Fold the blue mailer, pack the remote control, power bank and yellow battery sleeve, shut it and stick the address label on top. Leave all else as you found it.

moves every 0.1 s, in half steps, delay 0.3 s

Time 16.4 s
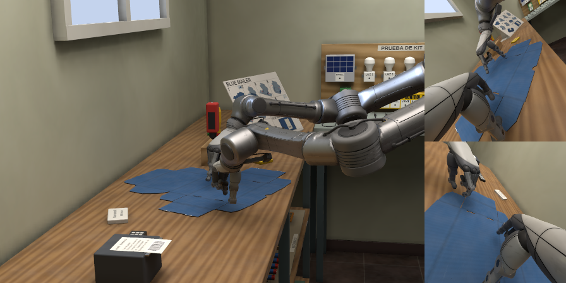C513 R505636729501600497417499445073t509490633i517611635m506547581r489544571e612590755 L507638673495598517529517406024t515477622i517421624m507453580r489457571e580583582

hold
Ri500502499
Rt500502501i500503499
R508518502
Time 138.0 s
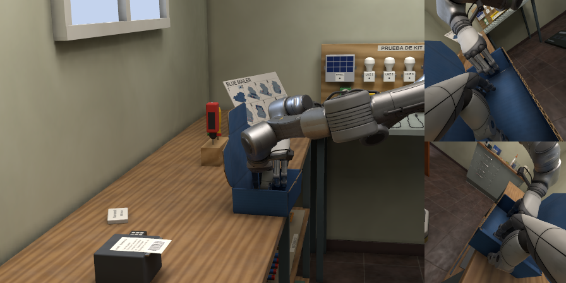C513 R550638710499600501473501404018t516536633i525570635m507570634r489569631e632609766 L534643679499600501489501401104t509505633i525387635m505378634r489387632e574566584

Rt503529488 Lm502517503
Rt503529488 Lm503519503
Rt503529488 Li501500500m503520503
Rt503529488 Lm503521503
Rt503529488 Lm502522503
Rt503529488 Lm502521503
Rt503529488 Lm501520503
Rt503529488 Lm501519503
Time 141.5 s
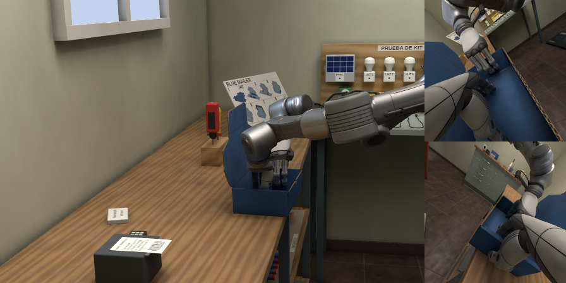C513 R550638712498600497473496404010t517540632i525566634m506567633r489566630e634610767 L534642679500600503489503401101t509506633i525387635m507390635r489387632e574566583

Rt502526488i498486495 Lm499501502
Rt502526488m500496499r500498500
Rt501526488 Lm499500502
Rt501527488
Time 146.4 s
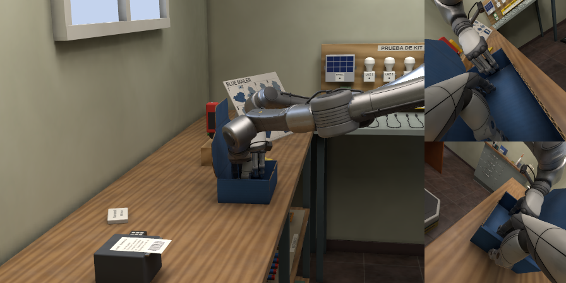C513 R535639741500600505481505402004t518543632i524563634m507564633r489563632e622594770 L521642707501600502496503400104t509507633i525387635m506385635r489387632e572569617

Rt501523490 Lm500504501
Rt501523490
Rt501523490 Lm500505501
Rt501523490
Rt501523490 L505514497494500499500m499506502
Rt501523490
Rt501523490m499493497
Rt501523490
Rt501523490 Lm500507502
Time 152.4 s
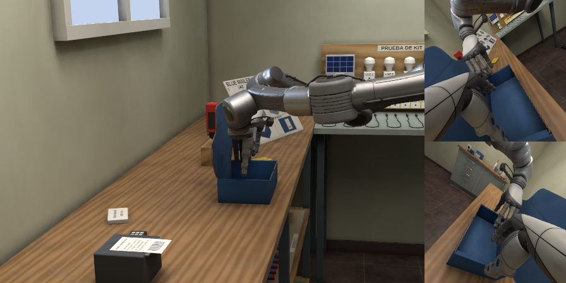C513 R530619737496599491463490408049t512514635i525579636m507579636r488579631e623592773 L522622700501600508495508400100t510504635i525387635m506387635r489387632e570558601

R511494610498518500500t499492500i500510500m500510500r500510500 L481472398502478498500t501496500i500502498m500505500r500509500e521474416
R513494611498516502500t499494500 L482476396500480498500t500497500i500499499m500505500r500504500
R512494584498512502500 L481474400500480500500t500499500i500503499m500504500r500503500
R508496540 L478476404500480502500
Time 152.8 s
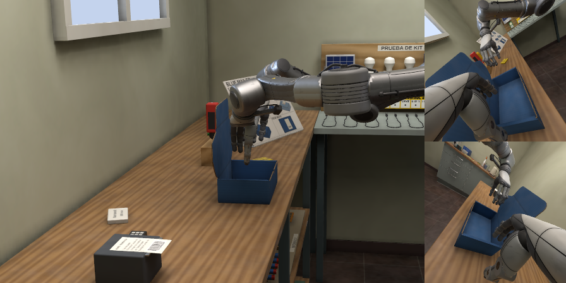C513 R534613759492599488450485415071t512507634i525595636m507595636r488595632e631591783 L521609684498599513510513401080t511496634i525400636m506399635r489399632e572551583

L473482411500478500500i500504500
R501500496 L466490416502478500500e518488461
L461496427502468500500
L459502437500452500500
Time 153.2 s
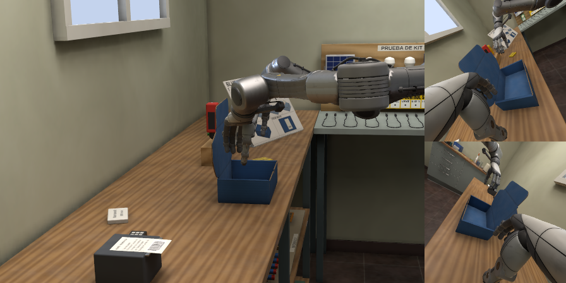C513 R536612773490599487444483419080t511503634i525599636m507599636r488600632e635589788 L516604664496599513525513404075t511494634i525403635m506404635r489403632e578547567

L457504449500440502500
L454508456502438502500
L448514463502438502500
L441520466502436502500
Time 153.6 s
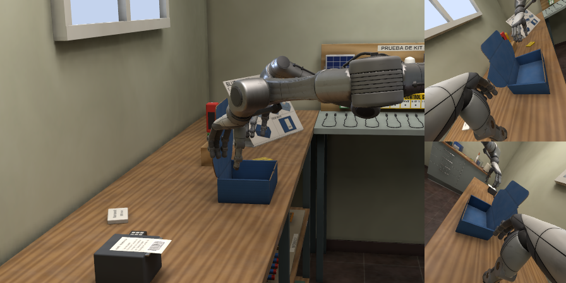C513 R536612772491599487444484418080t511503634i525599636m507599636r488600632e635588788 L508604651494599513545514412074t511494634i525404636m506404635r489403632e582543559

L438520472502436502500
L438522473501434504500
L438522473499434504500
L438522473499436504500
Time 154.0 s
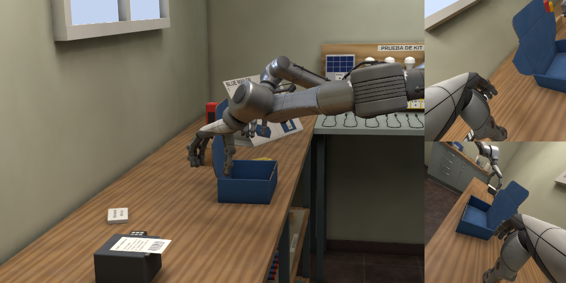C513 R536612772491599487444484418080t511503634i525599636m507599636r488600632e635588788 L496607641488599509582515444074t511494634i525404636m506404635r489403632e583547557

R502498498500502500500 L455516481500452502500
L479508492500476502500
hold
hold
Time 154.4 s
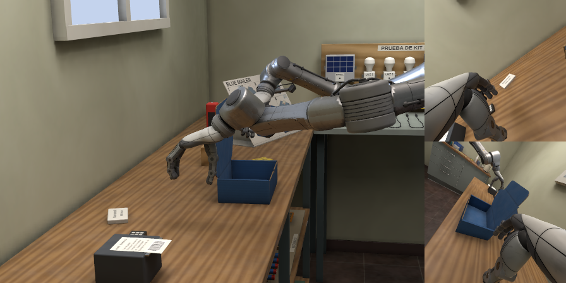C513 R536612772491599487444484418080t511503634i525599636m507599636r488600632e635588788 L483612635485599503598515485074t511494634i525404636m506404635r489403632e580557565

hold
hold
R502500500
R506498501 L504498501
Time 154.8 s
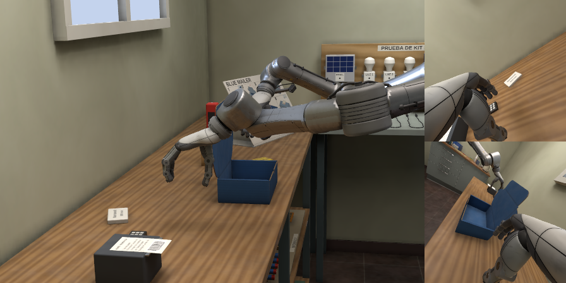C513 R536612772490599487444484419080t511503634i525599636m507599636r488600632e635589788 L481612635484599502598516491074t511494634i525404636m506404635r489403632e578559568

R506498501
hold
hold
hold
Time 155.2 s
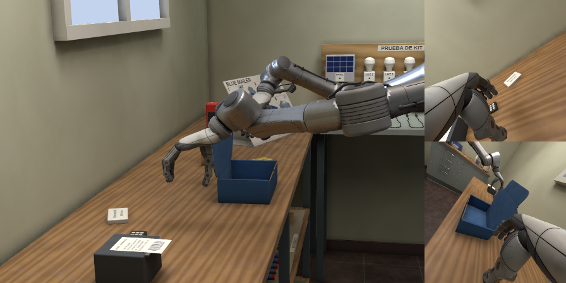C513 R536612772491599487444484419080t511503634i525599636m507599636r488600632e635589788 L481612635484599502598516490074t511494634i525404636m506404635r489403632e578559568

B502502497
B510510486
B521521469
B533531453
B540536444
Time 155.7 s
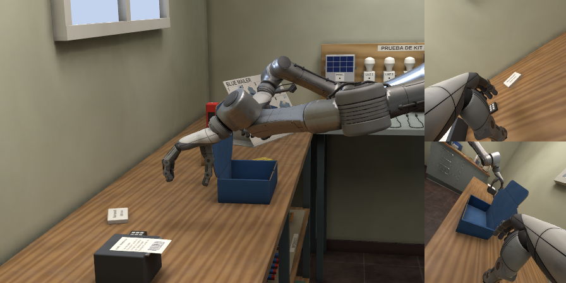C513 R536612773490599487444484419080t511503634i525599636m507599636r488600631e635589788 L481612635484599502598516490074t511494634i525404636m506404635r489403632e578559568

B542538441
B539536445
L508490500 B532530454
B522521468
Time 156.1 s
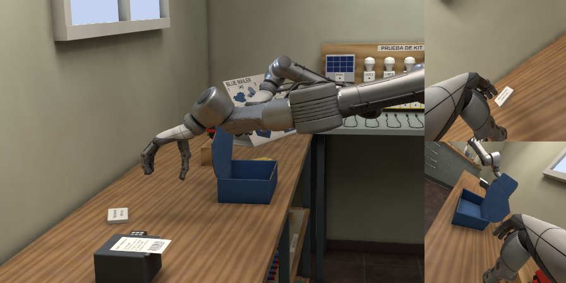C513 R536612785489599489433484428080t511503634i525599636m507599636r488600631e636588787 L463613656485599505596516477074t511494634i525404636m506404635r489403632e554559575

B510510484
hold
R508496500
hold
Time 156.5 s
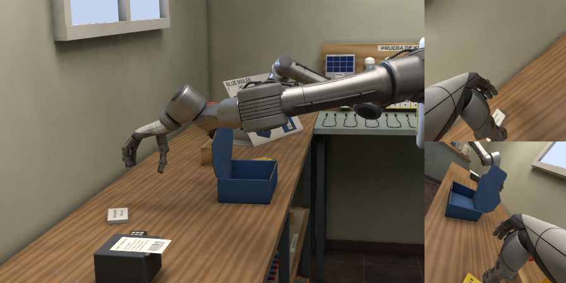C513 R538612795488599490425484436080t511503634i525599636m507599636r488600631e639589785 L450613676486599506593516466074t511494634i525404636m506404635r489403632e528559586

hold
hold
hold
hold
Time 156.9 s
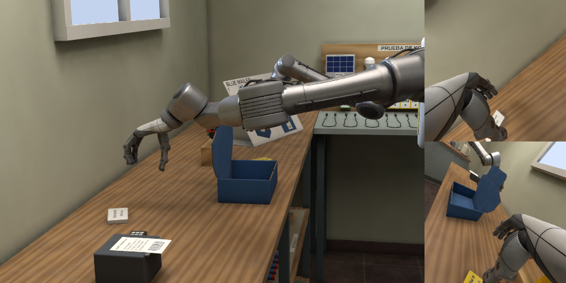C513 R539612796487599490425484436080t511503634i525599636m507599636r488600631e639589786 L451611677485599506593516466074t511494634i525404636m506404635r489403632e527559587

hold
hold
hold
R507536516505504493500 L474524477507482493500
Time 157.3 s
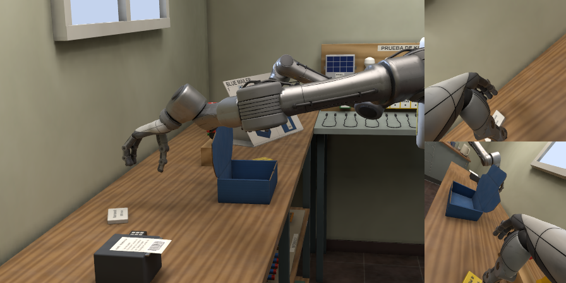C513 R538612796488599490425484436080t511503634i525599636m507599636r488600631e639589785 L450612676485599506593516466074t511494634i525404636m506404635r489403632e527559587

R513574535511508486500 L448550453517466487500
R516598544514510482500 L434566440522458484500
R514590542514508482500 L434564440522456484500
R511556527508506489500 L434564440520454483500
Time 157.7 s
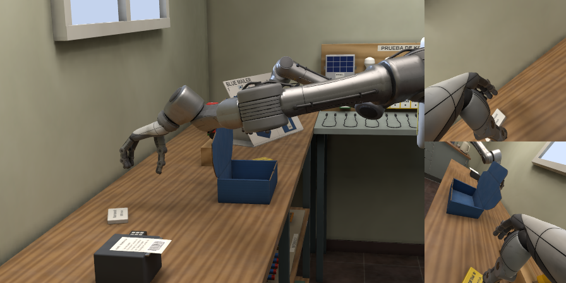C513 R540617798491599492423488437080t511503634i525599636m507599636r488600631e639589785 L447615674488599508595514473074t511494634i525404636m506404635r489403632e527560587

R508518512 L440558443520458483500e502530553
L465536462512472490500
R504496499502500500500 L487510483
R503496496
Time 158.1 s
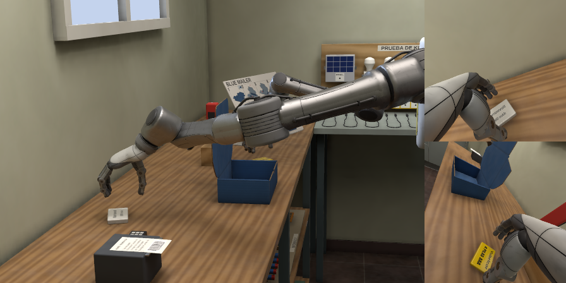C513 R542632805500600499420499440080t511503634i525599636m507599636r488600631e637591784 L435627664495598519600505501074t511494634i525404636m506404635r489403632e528568592

L503496496500500502500
L502498498
hold
hold
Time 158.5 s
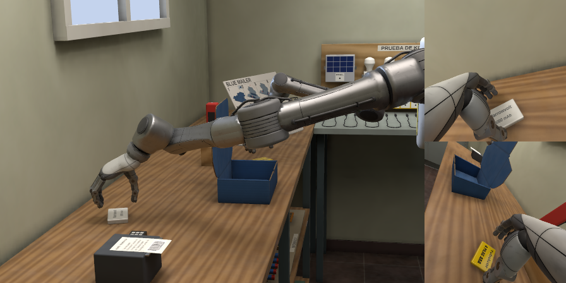C513 R542632805500600500420500441080t511503634i525599636m507599636r488600631e638591784 L430632660497597524599500513074t511494634i525404636m506404635r489403632e528570596

R502496498 L502496498
hold
R500496498
hold
hold
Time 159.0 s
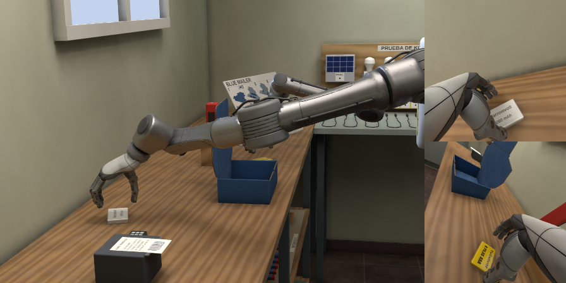C513 R542632805500600500420500441080t511503634i525599636m507599636r488600631e638591784 L430632660497597524599500513074t511494634i525404636m506404635r489403632e528570596

hold
R505524497500498500500 L502504500488500500500
R505550497500494500500 L501510504474498497500
R502560498 L502514509468498496500
